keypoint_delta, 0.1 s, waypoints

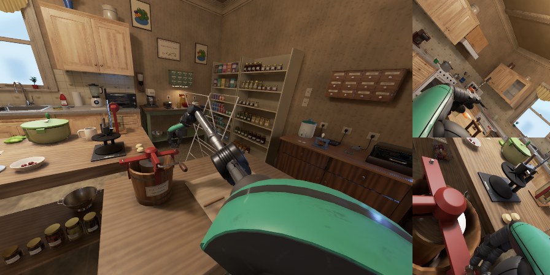R -150 311 685, 0 100 1, -96 -1 27, 10, tips 16 31 125, 24 57 125, 6 56 125, -10 43 56, -22 42 51. L -561 141 -64, -45 -9 89, 85 25 46, 96, tips 15 12 123, 21 -106 124, 4 -106 125, -13 -107 122, -28 -104 102. Base. Head -60 18. Camera 1386, 2 35 94, 100 -7 0

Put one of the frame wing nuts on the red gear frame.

R501506500490500501510500495t501510497i498494498m500494497r500500500l500499500 L500500500499499499499499499 B500500500 E501500
